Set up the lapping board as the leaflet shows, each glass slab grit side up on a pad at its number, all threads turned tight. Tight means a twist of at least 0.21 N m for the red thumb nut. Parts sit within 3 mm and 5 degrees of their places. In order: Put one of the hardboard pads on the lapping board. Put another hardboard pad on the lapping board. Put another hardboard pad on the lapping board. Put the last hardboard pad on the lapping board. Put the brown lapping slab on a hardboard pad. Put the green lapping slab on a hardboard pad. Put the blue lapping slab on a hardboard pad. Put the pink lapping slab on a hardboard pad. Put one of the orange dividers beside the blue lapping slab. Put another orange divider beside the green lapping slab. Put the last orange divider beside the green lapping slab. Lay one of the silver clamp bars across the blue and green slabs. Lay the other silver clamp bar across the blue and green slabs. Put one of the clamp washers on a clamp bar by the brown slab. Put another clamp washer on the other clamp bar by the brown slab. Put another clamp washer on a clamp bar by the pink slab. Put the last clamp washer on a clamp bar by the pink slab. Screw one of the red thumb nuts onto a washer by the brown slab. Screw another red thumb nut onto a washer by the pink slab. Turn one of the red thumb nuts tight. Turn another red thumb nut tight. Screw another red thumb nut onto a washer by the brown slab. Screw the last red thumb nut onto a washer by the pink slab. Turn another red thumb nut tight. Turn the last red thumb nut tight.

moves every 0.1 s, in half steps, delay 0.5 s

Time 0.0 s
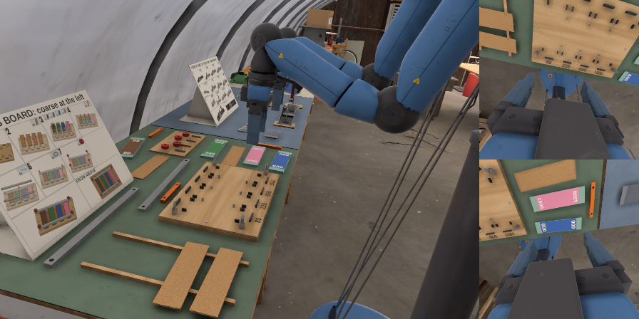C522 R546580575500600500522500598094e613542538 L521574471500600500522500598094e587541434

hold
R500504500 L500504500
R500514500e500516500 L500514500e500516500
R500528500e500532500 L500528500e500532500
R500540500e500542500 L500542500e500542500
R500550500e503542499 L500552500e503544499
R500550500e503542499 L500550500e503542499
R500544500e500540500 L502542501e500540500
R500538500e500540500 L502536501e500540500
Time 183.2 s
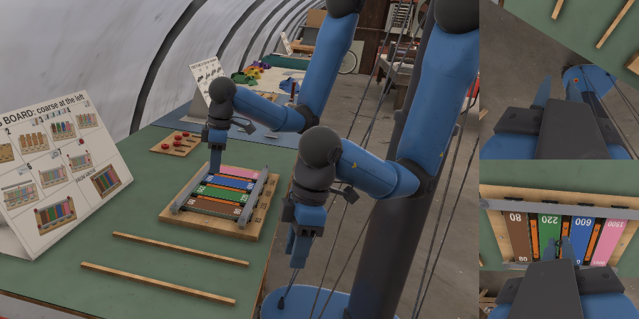C522 R498611488497600499498501600015e563577531 L539611398495600497493503600032e607580438

R543502407501494498500
R529510436501496498500
R515518465498496499500
R507522488498498499500
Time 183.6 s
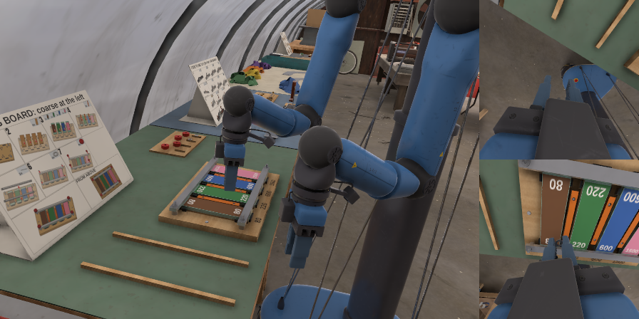C522 R510611463499600499491500600015e561575521 L539611398495600497493503600032e607580438

R504518497
R500514500
R500514500
hold
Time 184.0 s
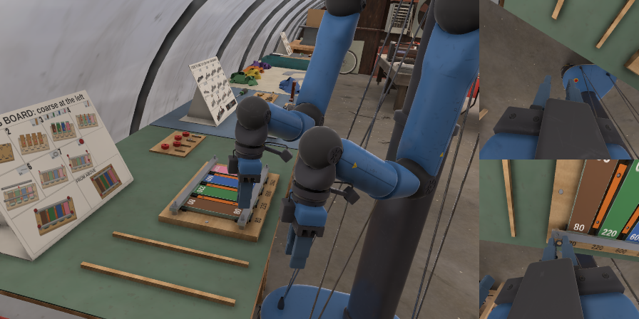C522 R516613448500600500487500599015e560572513 L539611398495600497493503600032e607580438

hold
hold
R500500500
hold
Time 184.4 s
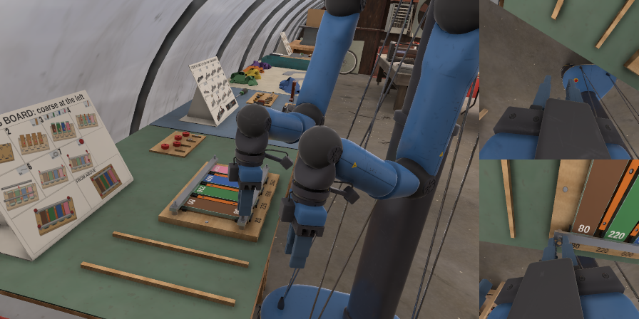C522 R516617448500600500487500599015e560572513 L539611398495600497493503600032e607580438

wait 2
R500502500
R499506502
R499508502
R500508500
R500510500
R500510500
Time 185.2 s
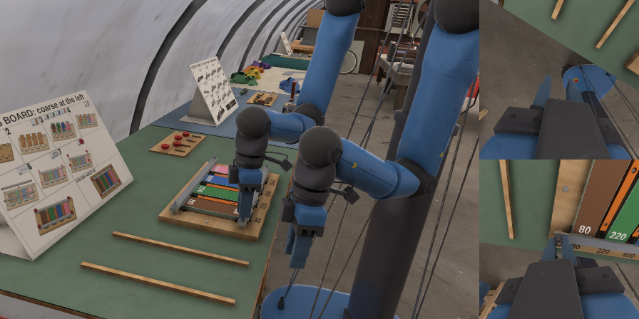C522 R516617448500600500487500599015e560572513 L539611398495600497493503600032e607580438

R500508500
R500508500
R502506501
R502504501
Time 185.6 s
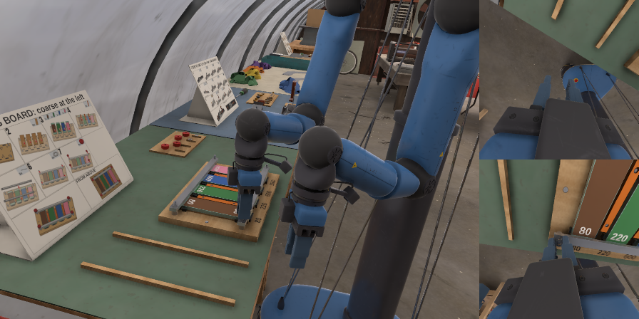C522 R516619448500600500487500599015e560572513 L539611398495600497493503600032e607580438

R500502500
hold
hold
R500500500500500500511
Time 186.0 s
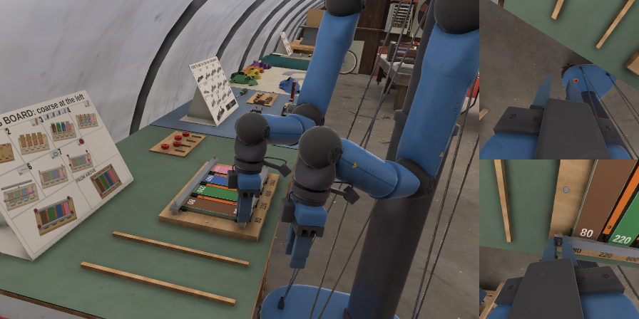C522 R516621448500600500487500599015e561572514 L539611398495600497493503600032e607580438

hold
hold
hold
hold
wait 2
